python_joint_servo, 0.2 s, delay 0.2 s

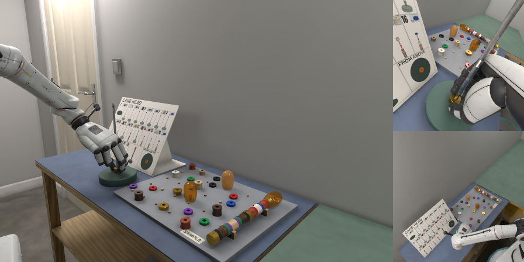R joints -51 15 107 -70 87 116, 516 283 51, 27 4 -96, 39 -92 7, 19, tips 22 45 177, 33 86 178, 9 85 177, -14 60 80, -31 59 72. Torso joints 328. Base. Camera 220 -689 429, 54 80 -24, 83 -56 0
arm.servo_j([-0.882, 0.255, 1.867, -1.225, 1.523, 2.021])
arm.gripper.move(0.019)
arm.move_thumb(0.022, 0.045, 0.177)
arm.move_index(0.033, 0.086, 0.178)
arm.move_middle(0.009, 0.085, 0.177)
arm.move_ring(-0.014, 0.060, 0.080)
arm.move_little(-0.031, 0.059, 0.072)
torso.move(0.328)
base.move(0.000, 0.000, 0.000)

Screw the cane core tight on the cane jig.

arm.servo_j([-0.826, 0.565, 1.413, -1.257, 2.169, 2.073])
arm.gripper.move(0.004)
arm.move_thumb(0.024, 0.064, 0.171)
arm.move_index(0.032, 0.078, 0.175)
arm.move_middle(0.008, 0.080, 0.175)
arm.move_ring(-0.015, 0.061, 0.079)
